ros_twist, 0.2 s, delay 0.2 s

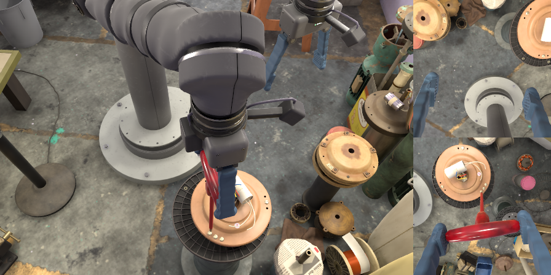R 658 -228 842, 0 -1 -100, 91 -40 1, 103. L 562 73 807, 0 0 -100, -23 -97 0, 124. Camera 833 -390 1316, -42 35 -83, 64 77 0

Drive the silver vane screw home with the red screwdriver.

right_twist: {linear: {x: -0.007, y: -0.004, z: -0.003}, angular: {x: 0.00, y: 0.03, z: 1.96}}
right_gripper: {position: 0.093}
left_twist: {linear: {x: 0.000, y: 0.000, z: 0.000}, angular: {x: 0.00, y: 0.00, z: 0.00}}
left_gripper: {position: 0.124}
